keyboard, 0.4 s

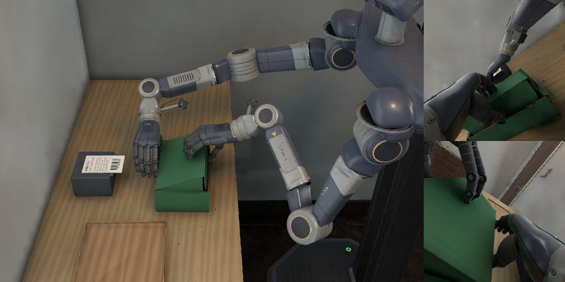R -163 997 1138, 7 93 -37, -7 -37 -93, 70, tips 14 4 125, 21 89 125, 4 89 125, -12 91 121, -27 92 108. L -35 940 1138, -43 90 0, 90 43 -1, 49, tips 15 -13 125, 21 -77 125, 4 -78 126, -12 -76 122, -28 -78 109. Base. Camera 1830, 0 62 79, 100 0 0

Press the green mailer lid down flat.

R> x5 thumb 0 -2 0 index 0 1 0 middle 0 1 0 L> d7 f2 l4 z20 thumb 0 10 0 index 0 -11 0 middle 0 -12 0 ring 0 -11 0 little 0 -10 -1
